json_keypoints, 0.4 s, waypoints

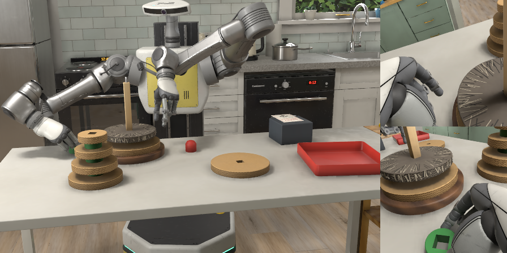R 547 -290 799, -50 39 -77, 63 77 -2, 28, tips 13 18 134, 16 78 135, 7 49 68, -11 46 60. L 518 0 887, 12 -22 -97, -88 -48 0, 52, tips 11 -4 134, 16 -98 135, 7 -47 80, -11 -43 71. Base. Camera 1946 225 1240, -96 -8 -25, -8 100 -2
{"right": {"points": [606.4, -336.8, 892.3, 531.2, -308.9, 799.8, 561.9, -271.4, 798.9], "thumb": [13.3, 18.5, 134.1], "index": [15.9, 77.5, 135.3], "middle": [7.0, 48.8, 67.8], "ring": [-11.0, 46.4, 59.8]}, "left": {"points": [504.3, 26.8, 1003.0, 486.7, -16.9, 886.9, 549.8, 17.3, 886.7], "thumb": [11.0, -4.4, 133.7], "index": [16.0, -97.6, 135.1], "middle": [6.8, -47.0, 80.2], "ring": [-10.6, -43.3, 71.2]}, "base": [0.0, 0.0, 0.000]}

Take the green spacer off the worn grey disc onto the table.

{"right": {"points": [605.4, -337.2, 892.8, 531.8, -307.8, 799.7, 561.4, -272.6, 798.9], "thumb": [13.3, 19.5, 134.5], "index": [16.2, 77.4, 135.6], "middle": [6.9, 48.8, 67.8], "ring": [-11.0, 46.4, 60.8]}, "left": {"points": [505.0, 27.5, 1003.1, 487.6, -16.0, 887.0, 550.3, 18.0, 886.8], "thumb": [11.4, -4.6, 133.7], "index": [15.3, -97.4, 135.1], "middle": [6.8, -47.1, 79.8]}, "base": [0.2, 0.5, 0.000]}
